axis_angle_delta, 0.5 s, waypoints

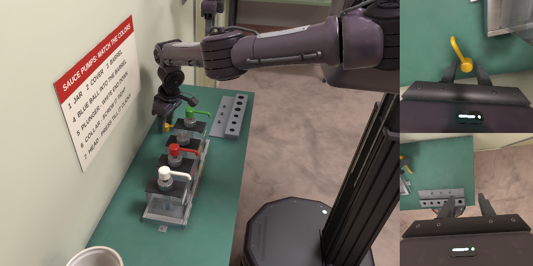R 486 -306 990, 0 0 -100, 1 -100 0, 51. L 584 -29 760, 17 -4 -98, 28 96 0, 41. Base. Camera 277 792 1434, 17 -76 -63, -98 -22 0

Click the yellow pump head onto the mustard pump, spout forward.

right position: 0.0 0.0 0.0; rotation: -0.99 0.13 -0.11 0.1
left position: 0.0 0.0 0.0; rotation: -1.00 -0.09 -0.02 0.3; gripper: 0.4
base: 0.0 0.0 0.0
